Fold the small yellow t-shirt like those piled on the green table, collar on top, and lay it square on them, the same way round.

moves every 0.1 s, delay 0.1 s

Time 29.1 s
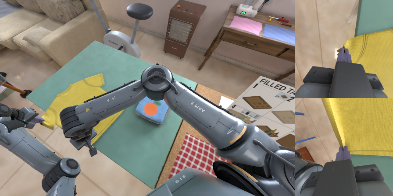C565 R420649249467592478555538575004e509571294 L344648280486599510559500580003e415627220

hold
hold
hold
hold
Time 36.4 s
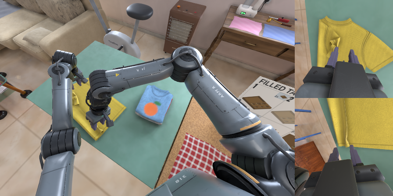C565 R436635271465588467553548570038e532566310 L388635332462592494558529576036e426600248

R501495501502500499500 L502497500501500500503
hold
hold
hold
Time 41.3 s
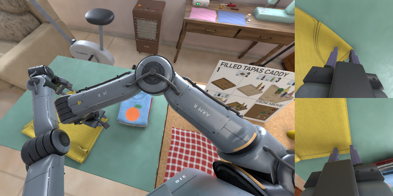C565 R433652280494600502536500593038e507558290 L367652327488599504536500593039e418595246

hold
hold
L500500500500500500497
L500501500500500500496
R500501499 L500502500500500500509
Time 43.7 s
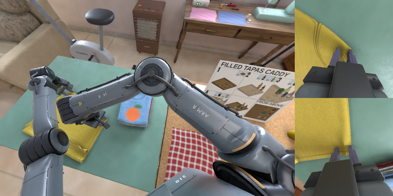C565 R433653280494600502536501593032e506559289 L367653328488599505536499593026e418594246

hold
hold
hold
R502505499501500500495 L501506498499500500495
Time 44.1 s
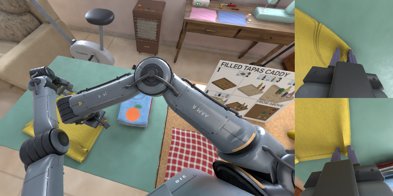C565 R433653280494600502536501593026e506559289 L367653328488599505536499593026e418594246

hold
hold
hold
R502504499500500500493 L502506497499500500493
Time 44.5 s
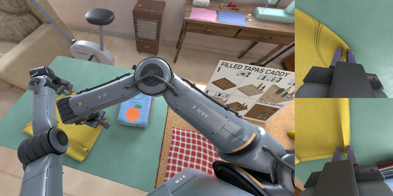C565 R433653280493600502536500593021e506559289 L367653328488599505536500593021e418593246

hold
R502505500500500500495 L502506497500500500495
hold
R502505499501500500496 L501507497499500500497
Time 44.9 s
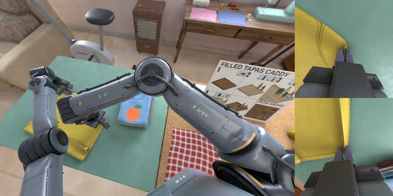C565 R433653280493600502536501593011e507559289 L367653328488599505536499593011e418594246

hold
hold
L502506497
hold
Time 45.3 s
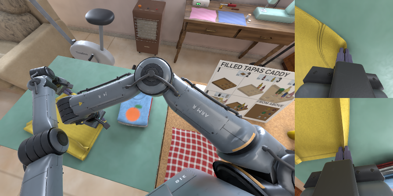C565 R433653280493600502536500593007e506559289 L367653328488599505536500593006e418593246

hold
hold
L502507498
hold
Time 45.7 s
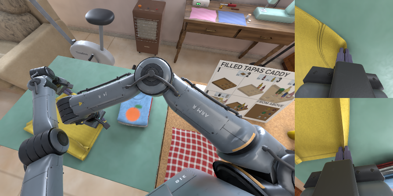C565 R433653280493600502536500593007e506559289 L367653328488599505536500593006e418594246

L502507497499500500495
hold
L502506497
hold
hold
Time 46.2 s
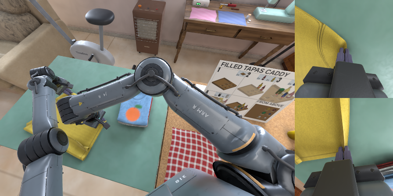C565 R433653280493600502536500593007e506559289 L367653328488599505536500593006e418593246

L501507497
hold
hold
hold
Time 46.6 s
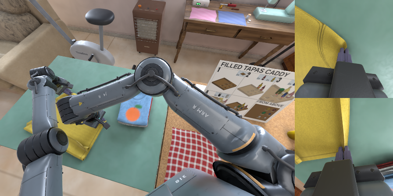C565 R433653280493600502536500593007e506559289 L367653328488599505536500593003e418593247

hold
hold
L502506497
hold
L501507497
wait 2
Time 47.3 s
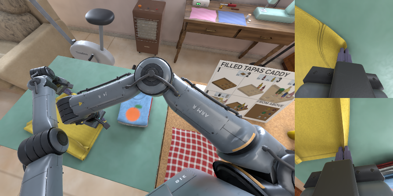C565 R433653280493600502536500593007e506559289 L367653328488599505536500593003e418593247

hold
hold
L502506497
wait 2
L501507497
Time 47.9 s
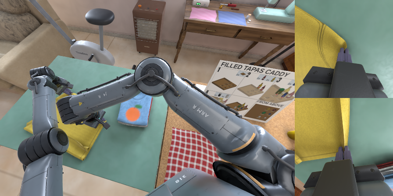C565 R433653280493600502536500593007e506559289 L367653328488599505536500593003e418593246

hold
hold
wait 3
L502506497
hold
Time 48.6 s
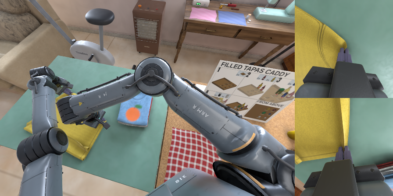C565 R433653280493600502536500593007e506559289 L367653328488599505536500593003e418592247

hold
L501507497
hold
hold
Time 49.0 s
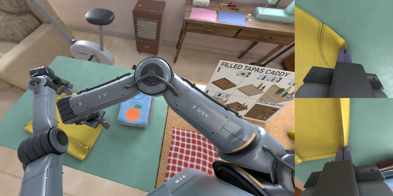C565 R433653280493600502536500593007e506559289 L367653328488599505536500593003e418593247

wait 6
L502506497
hold
L501507497
hold
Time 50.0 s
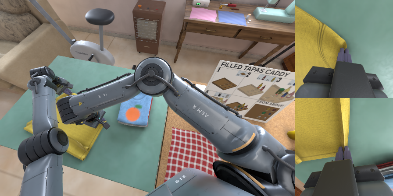C565 R433653280493600502536500593007e506559289 L367653328488599505536500593003e418593246

hold
hold
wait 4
R502503499 L502504497
R502501498 L502502497
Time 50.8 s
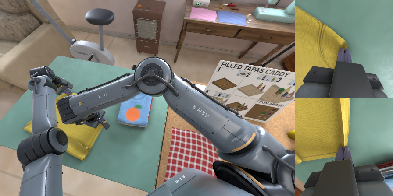C565 R433653280493600502536500593007e506559289 L367653328488599505536500593003e418592247

R502499498 L502498496
R501497498 L500492496500500501500
R500496498 L498485494
R499495498 L496480492501500501500
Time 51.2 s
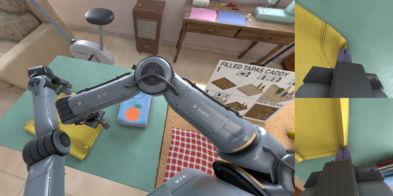C565 R433652279493600502536500593005e506558290 L367650327487599504536500593003e418596245

R498495498 L495481490501500501500
R499496497500500501500 L496483489500500501500
R499497497 L496485489500500501500
R499497497 L495486489500500501500
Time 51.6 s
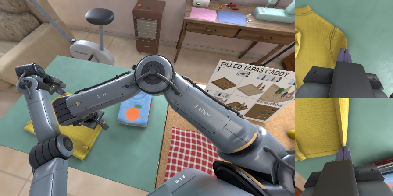C565 R433650278492600502536500593005e507557289 L365642322486599506536500593003e417603242

R498497496 L495487487500500501500
R498497495 L494489485500500501500
R498497495 L494490485500500501500
R498498495501500501500 L494490484500500502500
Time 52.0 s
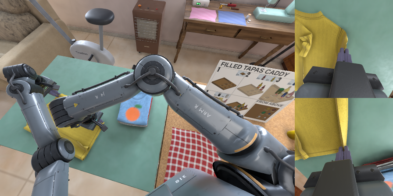C565 R432649276492600503536500593005e506557289 L362636316484598506536500593003e416607239

R498498495 L493490483
R499498494 L493492482501500501500
R498498494 L493493482
R498499495 L493495481500500501500
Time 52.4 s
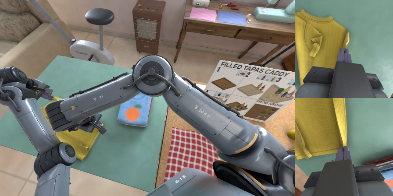C565 R431648274491600503536500593005e506556288 L359632308482598507536500593003e415612235

R498499495 L493496482
R498499494500500501500 L493498483500500501500
R498499494 L493499483
R498500495 L494500484500500501500
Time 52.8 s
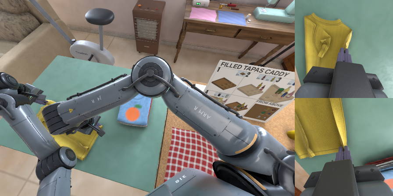C565 R430647271490599504536500593005e505556287 L356630300480598508536500593003e414616231

R498501495 L494500485
R498501496 L494501486500500501500
R499500497 L495502488
R499500497 L496502488500500501500
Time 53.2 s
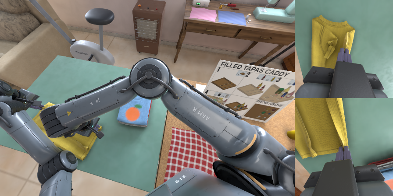C565 R429647269490599503536500593005e504556286 L354630294479597508536500593003e414620227

R499501497501500501500 L496502490
R499501497 L496502491500500501500
hold
L500501499
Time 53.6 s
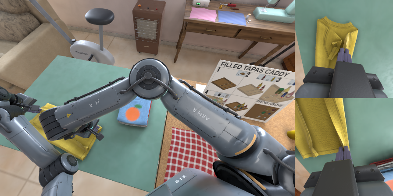C565 R429647268490599504536500593005e503556285 L352631289477597508536501593003e414622224

R500500500
hold
hold
hold
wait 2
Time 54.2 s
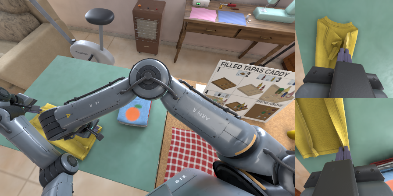C565 R429647268490599504536500593005e503556285 L352631289477597508536501593003e414623224

hold
R501500501 L501500502 B500500501
R502500503 L502500505500501500500 B500500504
R503500505500501500500 L504500508 B500500506
R504500505500502500500 L506500510501502500500 B500500508
R506500506500502500500 L507500512501503500500 B500500511
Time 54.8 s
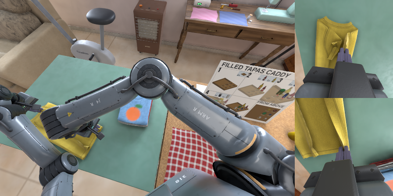C565 R429647269490599504537500593005e504556286 L353631292478597508537501593003e414622225

R507500508500503500500 L509500514500503500500 B500500513
R508500509500503500500 L510500517500503500500 B500500515
R509500511500503500500e508495508 L512500520500503500500 B500500516
R510500511500504500500e509496509 L513499521500503500500 B500500518
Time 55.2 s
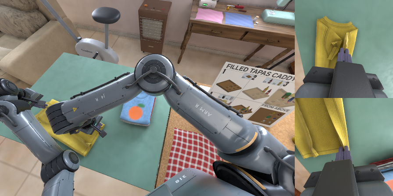C565 R433647273490599505541500591005e507556290 L357632298478597510541500591003e416621228

R511500512500504500500 L514500521500504500500 B500500520
R511500511499504500500 L516500523500504500500 B500500521
R512500512499504500500 L517500524500504500500 B500500521
R513500513500504499500 L518500524500505500500 B500500522
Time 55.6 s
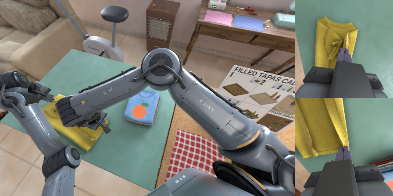C565 R437647278490599505546500589005e511556294 L363632308479597511546500589003e418617233

R514500513500505499500 L519500524501505500500 B500500523
R514500512500505500500 L519500524501505500500 B500500523
R514500512500505500500 L519500523500504500500 B500500522
R514500512500504500500 L520500523500504500500 B500500522
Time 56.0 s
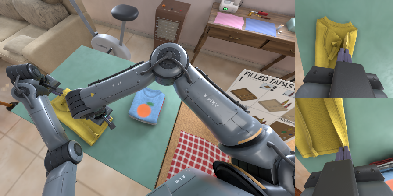C565 R443647283491599506552500585005e517556299 L372632318479597513553500585003e421614238

R514500512500504500500 L519499522500504500500 B500500522
R513500510500504500500e511496507 L519500520500504500500 B500500521
R512500509500504500500 L517500519500504500500 B500500519
R511500509500504500500 L517500517500504500500 B500500518
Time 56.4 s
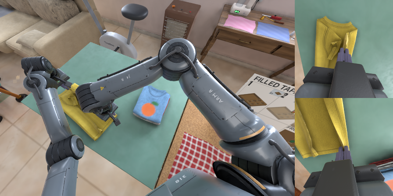C565 R449647288491599506558500582005e522555303 L380632328480597514558500581003e424610242

R511500508500503500500 L516499516501504500500 B500500517
R510500506500503500500 L514500514500503500500 B500500515
R508500505500503500500 L512500511500502500500 B500500513
R507500505500502500500 L510499509500502500500 B500500510
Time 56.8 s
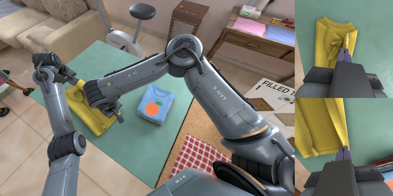C565 R454647292491599507562500578005e527555306 L387632335481597515563500578003e427606246

R506500504 L508501507500502500500 B500500508
R504500503500501500500 L506500506 B500500506
R502500501 L503500503 B500500504
L501499501
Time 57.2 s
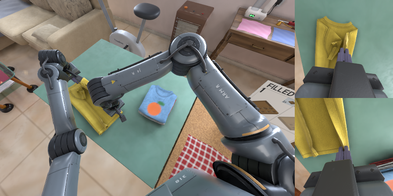C565 R457647294491599507564500577005e530555307 L391632339481597515564500577003e429604248

hold
hold
hold
hold
hold
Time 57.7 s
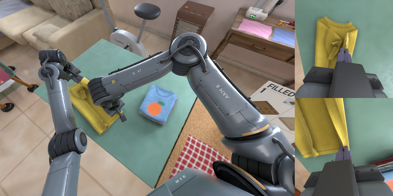C565 R457647294491599507564500577005e530555307 L391631339481597515564500577003e429604248

R499500499501500500500 L497501497501500499500
R498500499502500499500 L494503494502500499500
R497501498502500499500 L492504492502500498500
R497501498502500499500 L492505492502500498500
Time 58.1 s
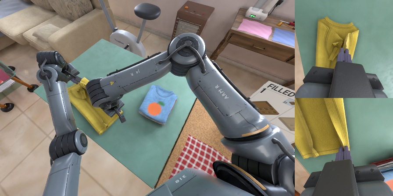C565 R456647293492599509564498577005e529555307 L390632337483597517564498576003e428606247

R497501498503501499500 L491505492503500498500
R497501498504501499500 L491507491503500497500
R497501497504500499500 L491508489503500496500
R497501497504500499500 L491510489503500496500
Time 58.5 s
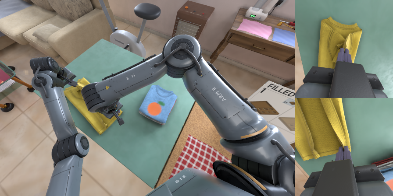C565 R455648293494599514565494576005e525555305 L386635333487597521564492576003e428610244

R497502497503500498500e490495492 L491510491502500496500
R498502497503500498500e488493490 L492511491502500496500
R498502498504500498500e489493490 L493511492503501496500
R498503497504500498500 L494512493503501496500
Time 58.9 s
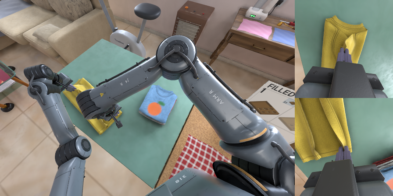C565 R454649291496598519564488575005e520553301 L382640329493597525564485576003e428615241

R498502497503499499500 L495511494502500497500
R499502498503499499500e492498493 L496511495502500497500
R500502500503500498500e493496493 L497511496502500497500
R499502499502500498500 L497509496502500497500
